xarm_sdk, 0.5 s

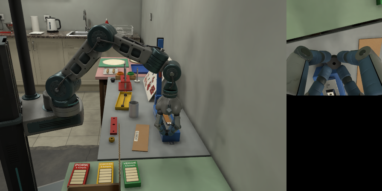R 439 -409 107, 0 0 -100, -19 98 0, 22, tips 0 -21 157, 21 0 157, 0 20 157, -20 0 157. Base. Camera -41 -1092 608, 43 82 -39, 89 -45 3
arm.set_servo_cartesian([439.4, -409.1, 107.5, -179.9, -0.1, -168.9])
arm.set_gripper_position(118)
arm.move_thumb(0.0, -21.3, 156.6)
arm.move_index(20.9, 0.0, 156.9)
arm.move_middle(0.0, 20.0, 157.0)
arm.move_ring(-20.3, 0.0, 157.0)
base.move(0.0, 0.0, 0.0)

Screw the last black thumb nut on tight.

arm.set_servo_cartesian([507.0, -340.4, 115.7, -180.2, 0.0, -127.9])
arm.set_gripper_position(39)
arm.move_thumb(0.0, -15.0, 153.4)
arm.move_index(9.8, 0.0, 151.6)
arm.move_middle(0.0, 9.0, 151.7)
arm.move_ring(-9.2, 0.0, 151.7)
